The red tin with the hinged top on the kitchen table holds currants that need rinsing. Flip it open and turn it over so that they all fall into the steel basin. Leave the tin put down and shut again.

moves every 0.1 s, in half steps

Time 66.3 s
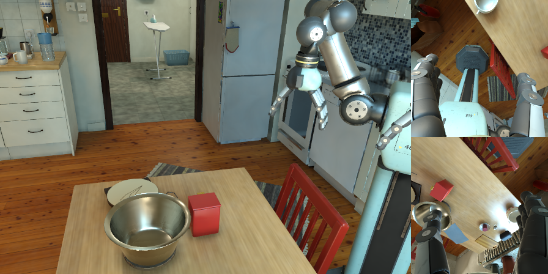C525 R570583463500600500587500450126t500425645i523574647m500574647r477574647e598516534 L618577401501600501413501550126t500576645i523426647m500426647r477426647e696516432

R504498501 L504498501
R504494501 L504494501
R504484501e499486497 L504486501e496488499
R504472501e496472499 L504474501e497474497
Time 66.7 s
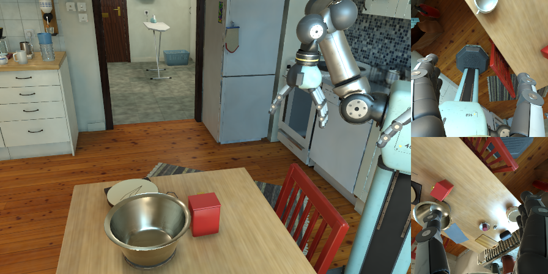C525 R570581463500600500587500450126t500425645i523574647m500574647r477574647e598515534 L618574401501600501413501550126t500576645i523426647m500426647r477426647e696515432

R504460501e496462499 L504460501e496462499
R504452501e501456496 L504450501e497460503
R504446501e506452494 L504446501e495460507
R504450501e502456494 L504452499e495462502
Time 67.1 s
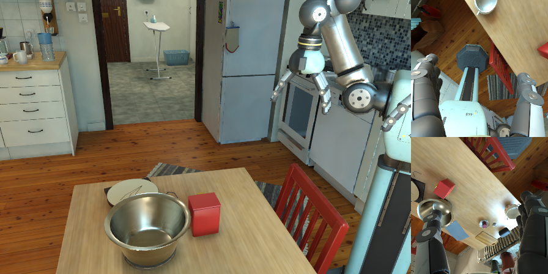C525 R570570463500600500587500450126t500425645i523574647m500574647r477574647e599505533 L618564401501600501413501550126t500576645i523426647m500426647r477426647e696506433

R502456501e497458497 L504456501e496462501
R502460501e497460497 L504460501e496462499
R502458501e499460497 L504458501e496462499
R504458501e499460497 L504458501e496462499
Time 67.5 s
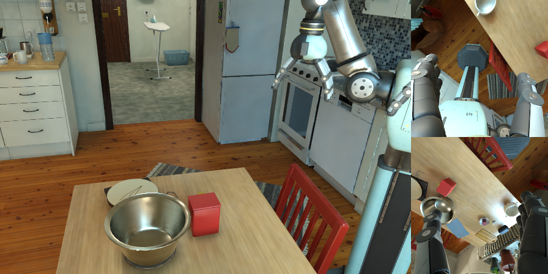C525 R569561463501600500587500450126t500425645i523574647m500574647r477574647e599496533 L618555401501600501413501550126t500576645i523426647m500426647r477426647e696497433

R506458502e496460499 L504458501e496462499
R506458502e499460497 L504458501e496462499
R504458499e499460497 L504458501e496462499
R503458499e497460497 L504458501e496462499
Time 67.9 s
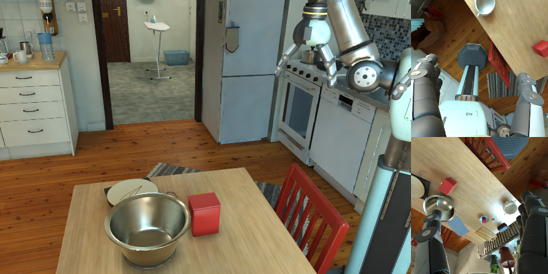C525 R570553463500600500587500450126t500425645i523574647m500574647r477574647e599487533 L618547401501600501413501550126t500576645i523426647m500426647r477426647e696488433

R502458501e497460497 L504460501e496462499
R504462501e496462501 L504464501e497462497
R504474501e489468502 L504474501e499464491
R504488501 L504488501e498482493
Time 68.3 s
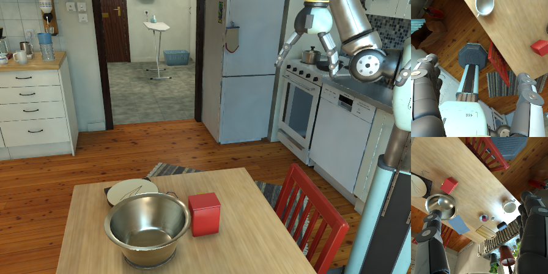C525 R569546463501600501587500450126t500425645i523574647m500574647r477574647e598479534 L618539402501600501413501550126t500576645i523426647m500426647r477426647e696479432

Le497498497
hold
hold
R504494499
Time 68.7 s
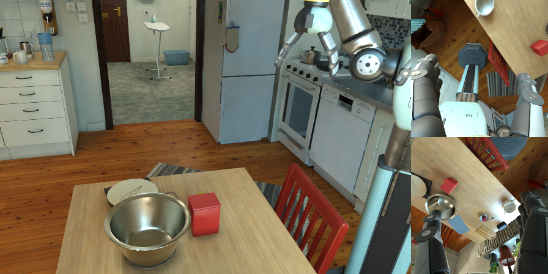C525 R570546463501600501587500450126t500425645i523574647m500574647r477574647e598478534 L618539401501600501413501550126t500576645i523426647m500426647r477426647e696478432

Rt500501500i500499500m500499500r500499500
R494506500t500504500i500496500m500496500r500496500 L506498502
R480524502t500507500i500492500m500492500r500492500
R458554504499502502500t500510500i500490500m500490500r500490500
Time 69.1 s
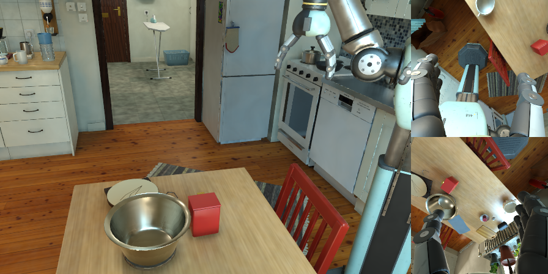C525 R567549464500600500587500450119t500430645i523567647m500567647r477567647e596480534 L620538402500600500413500550126t500576645i523426647m500426647r477426647e696478432

R437578503497504503500t500510500i500491500m500491500r500491500
R432592508496504505500t500503501i500499500m500499500r500499500
R436596514495506507500t500496499i500501499m500501499r500501499e449546518
R445598517493506508500t500498499i500498499m500498499r500498499e464538519
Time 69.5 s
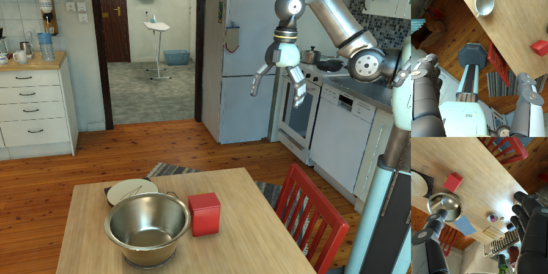C525 R551571465497600498585501447112t500433646i523563647m500563647r477563647e584489537 L617540401501600501413501550126t500576645i523426647m500426647r477426647e696478432

R452596517492508510500t500503499e464542519
R452600517492510512500t500506499i500497500m500497500r500497500e456556523 L510496501
R449606518489510513500t500508501i500496501m500496501r500496501e455566527
R448610520489510513500t500499500i500500501m500500501r500500501
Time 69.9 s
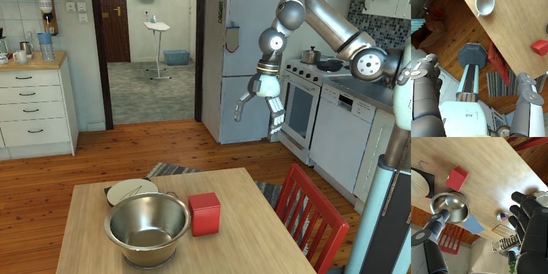C525 R540594469489599491581504441101t500439645i523558647m500558647r477558647e575500542 L619539401501600501413500550126t500576645i523426647m500426647r477426647e696478432

R456610523488512515500t500499500
R463610527488514517500t500500499i500501500m500501500r500501500 L504498501
R470608530486514516500e482556528
R477608530485514518500t500501500e488544521 L510496501
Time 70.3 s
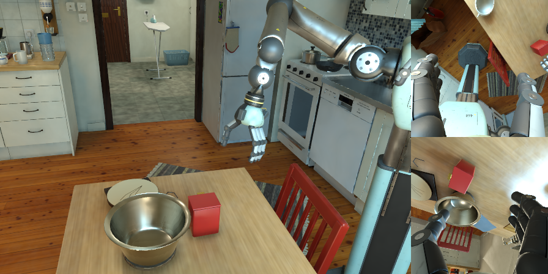C525 R532616473479597485574506434103t500439645i523559647m500559647r477559647e569514549 L618539402501600501413501550126t500576645i523426647m500426647r477426647e696478431

R481610531485516520500e488542515
R486614535485518520500
R487612538485518520500
R493612538485516520500
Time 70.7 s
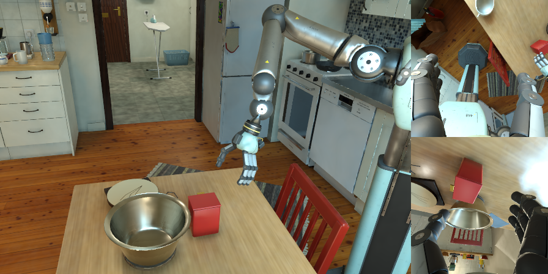C525 R528644481462590477563507423103t500439645i523559647m500559647r477559647e566524551 L618539401501600501413501550126t500576645i523426647m500426647r477426647e696478432

R498602537485516520500
R501580532486514516500
R505554523489510513500
R504526514
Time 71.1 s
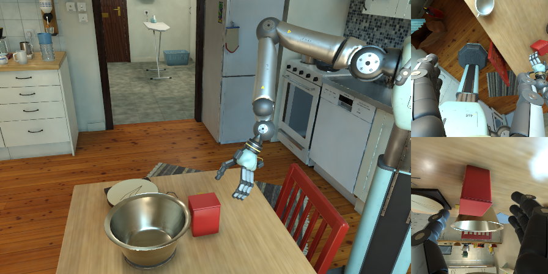C525 R528661487451583474555506417103t500439645i523559647m500559647r477559647e562535551 L618539402501600501413501550126t500576645i523426647m500426647r477426647e696478431

R502506505499502504500
R502498501
hold
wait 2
R504496501
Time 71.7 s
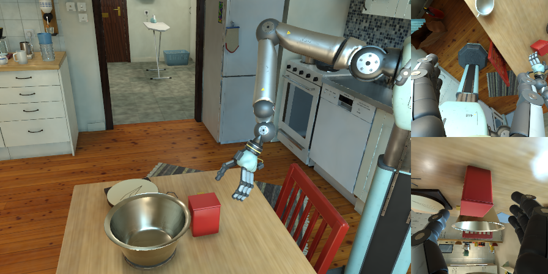C525 R528661487450582474554507416103t500439645i523559647m500559647r477559647e562536551 L618539401501600501413501550126t500576645i523426647m500426647r477426647e696478432

R506494502
hold
hold
R502498501
hold
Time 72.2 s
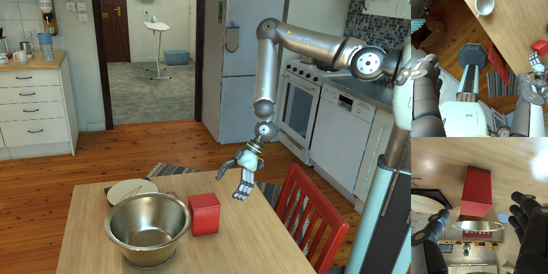C525 R528660487450582474554507416103t500439645i523559647m500559647r477559647e562535551 L618539401501600501413501550126t500576645i523426647m500426647r477426647e696478432

R500502500499500502500
R499512497495498509500
R494524498490498518500
R487538502486500527500
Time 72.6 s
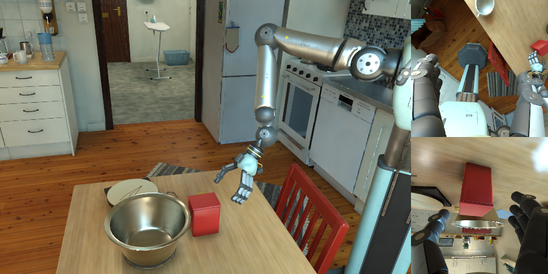C525 R527665486443576470554507416103t500439645i523559647m500559647r477559647e561540550 L618539401501600501413501550126t500576645i523426647m500426647r477426647e696478432

R482550502482500534500
R480554502480498540500
R482552498480498540500
R485542488483500536500
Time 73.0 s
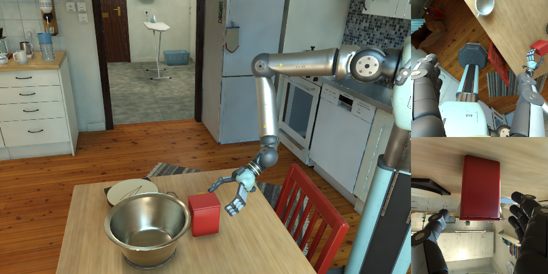C525 R522675486427557461552509415103t500439645i523559647m500559647r477559647e560566548 L618539402501600501413501550126t500576645i523426647m500426647r477426647e696478432

R483530481485500531500
R472516477490500522500
R462506476493500513500
R462498480498500506500
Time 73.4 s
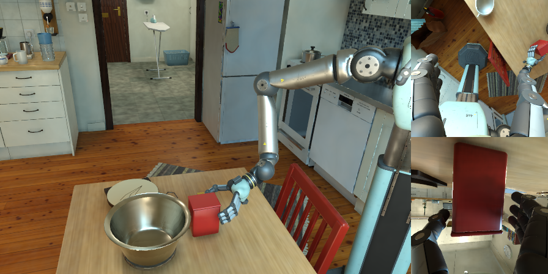C525 R515680481419541458550511414103t500439645i523559647m500559647r477559647e563582545 L618539401501600501413501550126t500576645i523426647m500426647r477426647e696478431

R473492486503500503500
R487480493507498505500
R501470498512496508500
R506466500518494515500
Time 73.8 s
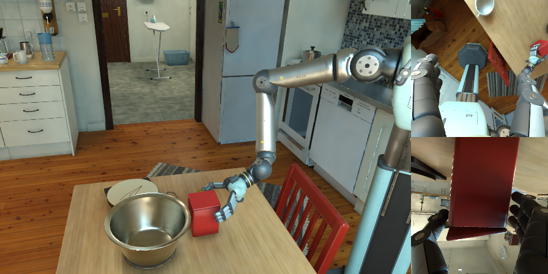C525 R512675480418540459551520417103t500439645i523559647m500559647r477559647e562580545 L618539402501600501413501550126t500576645i523426647m500426647r477426647e696478432

R508468496523494519500
R507466492530492523500
R507468487535492527500
R508472482537492528500
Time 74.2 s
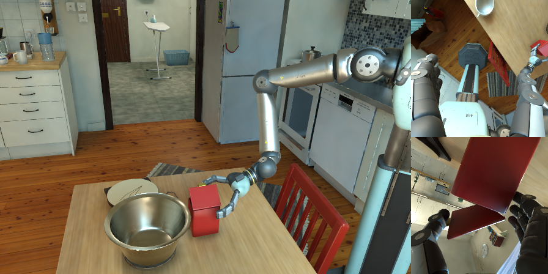C525 R513669478414535462551548428103t500439645i523559647m500559647r477559647e562580544 L618539401501600501413501550126t500576645i523426647m500426647r477426647e696478432

R509476480538492526500
R510482478540492525500
R510486478540492525500
R508490477540494525500
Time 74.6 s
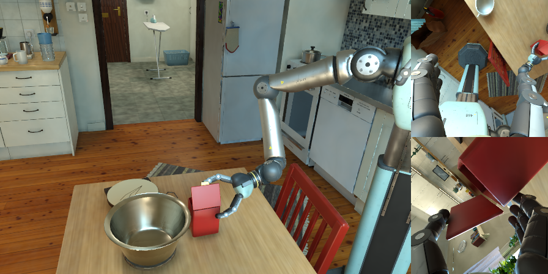C525 R514665473411530466543575450103t500439645i523559647m500559647r477559647e563585542 L618539401501600501413501550126t500576645i523426647m500426647r477426647e696478432

R508494477539494522500
R507498479535496521500
R507500481530496517500
R505500487523496512500
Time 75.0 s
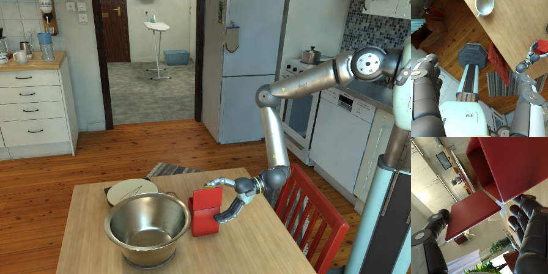C525 R515665468408526470534590472103t500438645i523559647m500559647r477559647e565592537 L618539401501600501413501550126t500576645i523426647m500426647r477426647e696478432

R503500492514498509500e510518497
R503500497499502502500e513516507
R503500503487506495500e512510515
R502498507472510488500e512506519
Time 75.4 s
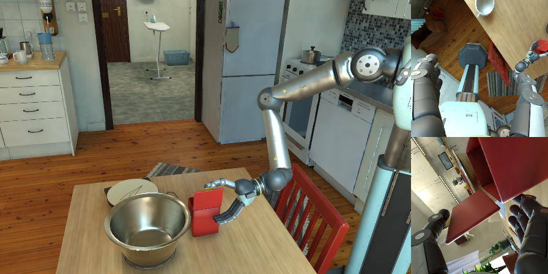C525 R515666468407525472534589468103t500438645i523559647m500559647r477559647e567595538 L618539401501600501413501550126t500576645i523426647m500426647r477426647e696478432

R502498511463512485500
R505496517457514483500e509500522
R509494518453516482500e508496524
R512492521454518480500
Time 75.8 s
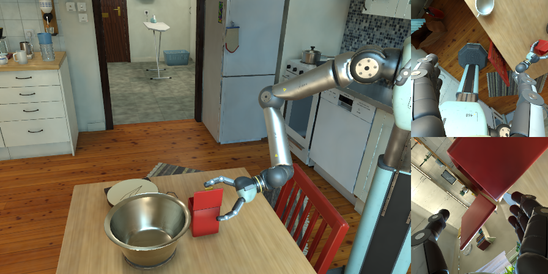C525 R516666472408529474539568438103t500438645i523559647m500559647r477559647e569595543 L618539401501600501413501550126t500576645i523426647m500426647r477426647e696478432

R512488525454518480500
R512492525454518480500
R512496527454518480500
R509506529456518480500
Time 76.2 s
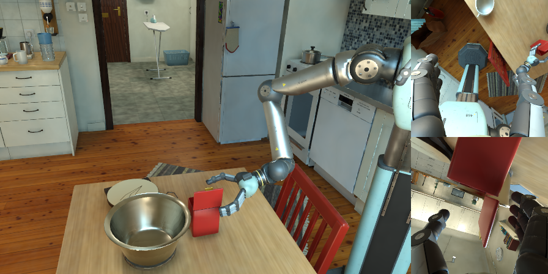C525 R518665478409534476536536414103t500438645i523559647m500559647r477559647e568591547 L618539401501600501413501550126t500576645i523426647m500426647r477426647e696478432

R504520525460516480500
R495538520464514481500
R485554514470512483500
R477564505477508486500
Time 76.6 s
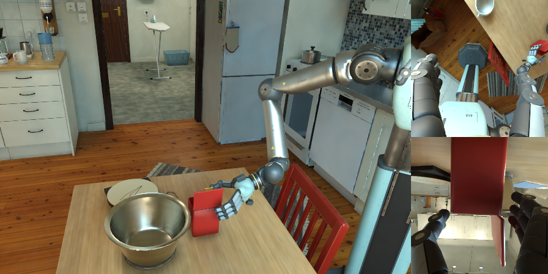C525 R515675481411540476529509405103t500438645i523559647m500559647r477559647e569590548 L618539402501600501413501550126t500576645i523426647m500426647r477426647e696478432

R475564500485506488500
R480552495490504492500
R487536495493502495500
R494516498497500497500
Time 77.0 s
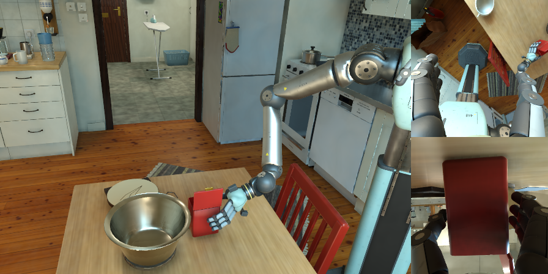C525 R511686481413542476527500404103t500438645i523559647m500559647r477559647e571596547 L618539401501600501413501550126t500576645i523426647m500426647r477426647e696478432

hold
hold
hold
Rt500502500i500499500m500499500r500499500
Rt500506500i500495500m500495500r500495500
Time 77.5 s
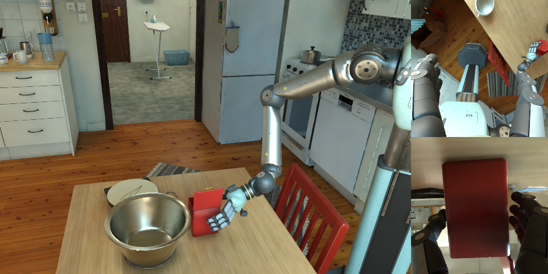C525 R511686481413543476527500404102t500439645i523559647m500559647r477559647e571595547 L618539401501600501413501550126t500576645i523426647m500426647r477426647e696478432

Rt500509500i500492500m500492500r500492500
Rt500511500i500490500m500490500r500490500
Rt500509500i500489500m500489500r500489500
Ri500489500m500489500r500489500
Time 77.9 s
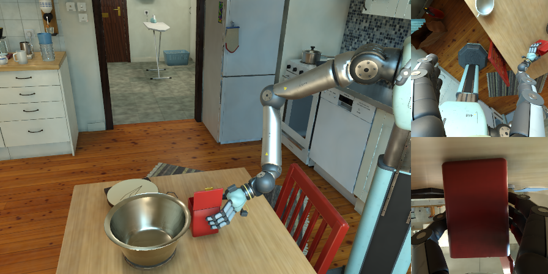C525 R511686481413543476527500404080t500449645i523547647m500547647r477547647e571595547 L618539401501600501413501550126t500576645i523426647m500426647r477426647e696478432

Rt500505500i500490500m500490500r500490500
Rt500497500i500502500m500502500r500502500
Rt500503501i500501500m500502500r500502500
Rt500510501i500499500m500499500r500499500
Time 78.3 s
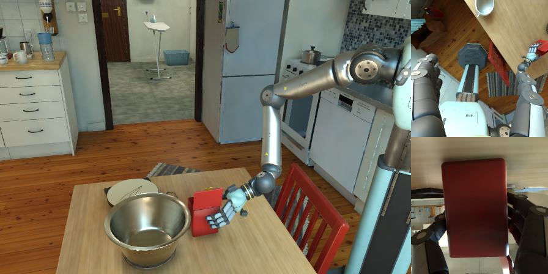C525 R511686481413543476527500404079t500449646i523545647m500545647r477545647e571595547 L618539401501600501413501550126t500576645i523426647m500426647r477426647e696478432

R504492501i500496500m500496500r500496500
R506474502t500513499i500490499m500490499r500490499
R509448505i500489499
R513418507t500512499m500490499
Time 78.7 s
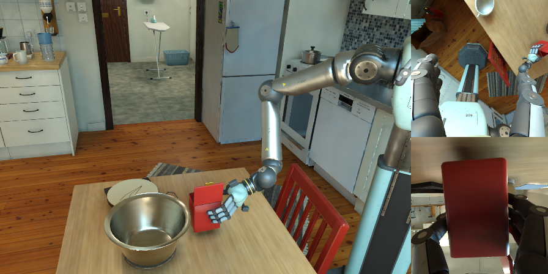C525 R512679481413543476527500404075t500450645i523544647m500544647r477543647e569591548 L618539401501600501413501550126t500576645i523426647m500426647r477426647e696478432

R516398508t500513499
R516388508
R516386508
R510386501497502501500
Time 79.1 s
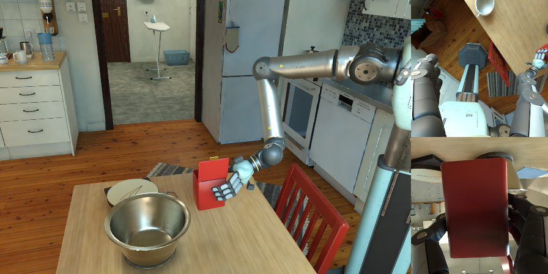C525 R515655483413543476527500404075t500450645i523544647m500543647r477543647e562569550 L618539402501600501413501550126t500576645i523426647m500426647r477426647e696478432

R499392491494502500500
R476414472489504500500
R453442452485506499500
R435472433479508499500
